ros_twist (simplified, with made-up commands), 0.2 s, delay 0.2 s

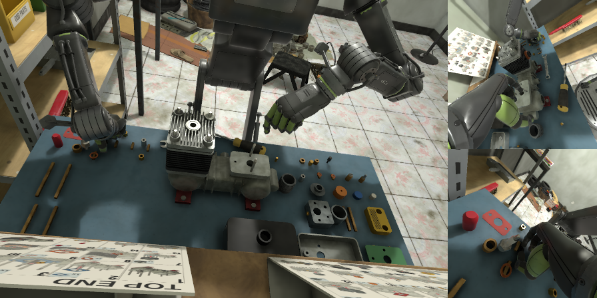R 340 -379 -3, -2 0 -100, -100 -9 2, 4, tips 18 33 106, 19 60 108, 6 44 71, -10 40 63, -21 39 57. L 371 73 182, -1 0 -100, -31 95 0, 39, tips 15 -10 124, 15 -84 125, 7 -43 74, -10 -40 66, -21 -39 60. Base. Camera 892 -154 662, -66 13 -74, -1 98 18

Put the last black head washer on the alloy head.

right_twist: {linear: {x: -0.001, y: -0.002, z: 0.022}, angular: {x: 0.00, y: 0.00, z: 0.00}}
right_gripper: {position: 0.000}
right_thumb: {thumb_x: 0.000, thumb_y: 0.000, thumb_z: 0.000}
right_index: {index_x: -0.002, index_y: -0.005, index_z: -0.001}
right_middle: {middle_x: 0.000, middle_y: 0.000, middle_z: -0.014}
right_ring: {ring_x: 0.000, ring_y: 0.004, ring_z: -0.013}
right_little: {little_x: 0.000, little_y: 0.005, little_z: -0.006}
left_twist: {linear: {x: -0.002, y: 0.000, z: 0.001}, angular: {x: 0.00, y: 0.00, z: 0.00}}
left_gripper: {position: 0.039}
left_thumb: {thumb_x: 0.000, thumb_y: 0.000, thumb_z: 0.000}
left_index: {index_x: 0.000, index_y: 0.000, index_z: 0.000}
left_middle: {middle_x: 0.000, middle_y: 0.000, middle_z: 0.000}
left_ring: {ring_x: 0.000, ring_y: 0.000, ring_z: 0.000}
left_little: {little_x: 0.000, little_y: 0.000, little_z: 0.000}
cmd_vel: {linear: {x: 0.000, y: 0.000}, angular: {z: 0.00}}
